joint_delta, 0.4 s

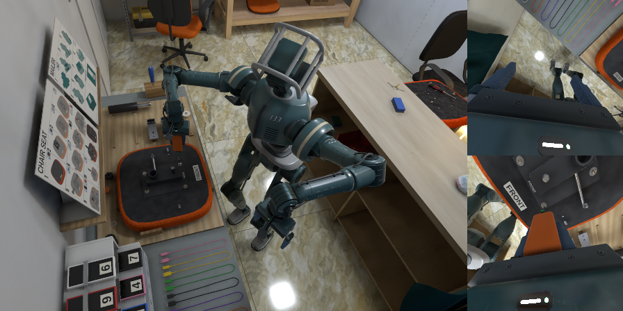R joints 86 52 -74 114 93 -106 12, 404 -223 252, -2 -5 -100, 77 -64 1, 42. L joints -29 130 37 89 124 -91 21, 447 367 386, 0 0 -100, 0 -100 0, 110. Torso joints 447. Base. Camera 850 553 1277, -45 -43 -78, -75 66 7

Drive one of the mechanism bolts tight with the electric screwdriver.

R486507496501492521492490 L497504502494502498498500 T499 B500500500
